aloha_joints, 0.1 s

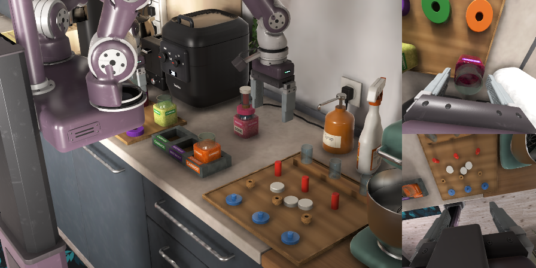R joints 30 19 16 110 0 35 -30, 371 -366 319, 0 0 -100, 0 -100 0, 94. L joints 36 74 11 59 2 35 -38, 475 484 87, 4 0 -100, 0 100 0, 82. Torso joints 963. Base. Camera -495 -1311 914, 51 73 -46, 81 -59 -5
[0.631, 1.289, 0.194, 1.029, 0.043, 0.602, -0.669, 0.87, 0.521, 0.338, 0.281, 1.912, 0.001, 0.612, -0.522, 1.00, 0.963, 0.000, 0.000, 0.000]

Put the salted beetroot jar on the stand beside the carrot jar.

[0.631, 1.338, 0.193, 0.992, 0.043, 0.588, -0.670, 0.87, 0.522, 0.338, 0.281, 1.912, 0.000, 0.611, -0.523, 1.00, 0.963, 0.000, 0.000, 0.000]
